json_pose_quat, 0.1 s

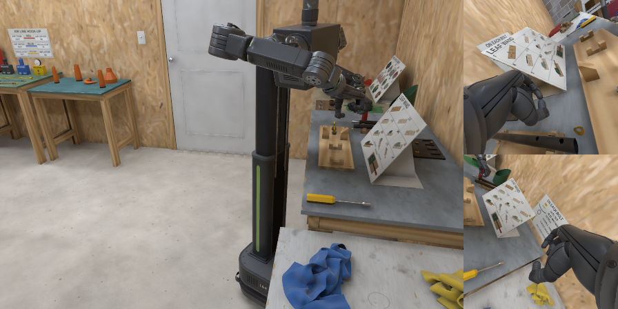R 380 -357 1253, 10 18 -98, 48 85 21, 19, tips 14 18 91, 14 61 92, 5 36 62, -8 34 55, -18 33 50. L 176 411 991, 16 -24 -96, -76 59 -28, 0, tips 15 -31 88, 16 -45 89, 5 -37 53, -9 -36 47, -19 -35 43. Base. Camera 713 -1316 1595, -57 70 -43, 78 62 -3
{"right": {"position": [0.380, -0.357, 1.253], "rotation": [0.027, 0.255, 0.961, 0.101], "gripper": 0.019, "thumb": [0.014, 0.018, 0.091], "index": [0.014, 0.061, 0.092], "middle": [0.005, 0.036, 0.062], "ring": [-0.008, 0.034, 0.055], "little": [-0.018, 0.033, 0.050]}, "left": {"position": [0.176, 0.411, 0.991], "rotation": [0.018, -0.429, 0.892, -0.146], "gripper": 0.000, "thumb": [0.015, -0.031, 0.088], "index": [0.016, -0.045, 0.089], "middle": [0.005, -0.037, 0.053], "ring": [-0.009, -0.036, 0.047], "little": [-0.019, -0.035, 0.043]}, "base": [0.000, 0.000, 0.000]}

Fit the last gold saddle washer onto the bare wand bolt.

{"right": {"thumb": [0.014, 0.017, 0.091], "index": [0.014, 0.062, 0.092], "middle": [0.005, 0.037, 0.061], "ring": [-0.008, 0.033, 0.056], "little": [-0.018, 0.033, 0.049]}, "left": {"position": [0.140, 0.372, 0.991], "rotation": [-0.008, -0.437, 0.892, -0.114], "thumb": [0.015, -0.030, 0.089], "index": [0.016, -0.045, 0.090], "middle": [0.005, -0.037, 0.056], "ring": [-0.009, -0.035, 0.050], "little": [-0.018, -0.034, 0.045]}}
